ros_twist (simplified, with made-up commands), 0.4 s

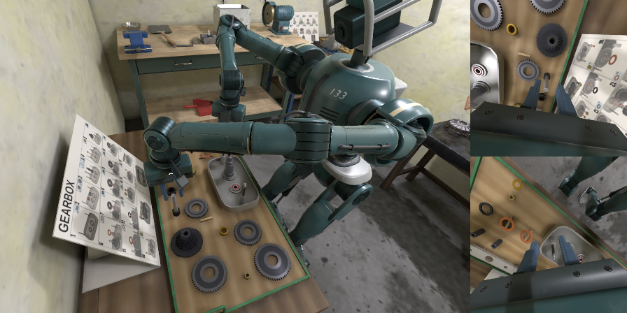R 363 -149 147, 0 0 -100, -78 63 0, 39. L 605 77 150, 0 0 -100, 100 0 0, 31. Base. Camera 622 505 676, -31 -67 -68, -93 36 7

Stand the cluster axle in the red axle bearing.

right_twist: {linear: {x: -0.055, y: -0.198, z: -0.096}, angular: {x: 0.01, y: -0.02, z: -1.28}}
right_gripper: {position: 0.039}
left_twist: {linear: {x: 0.001, y: -0.058, z: -0.007}, angular: {x: 0.00, y: 0.00, z: 0.00}}
left_gripper: {position: 0.031}
cmd_vel: {linear: {x: 0.000, y: 0.000}, angular: {z: 0.000}}
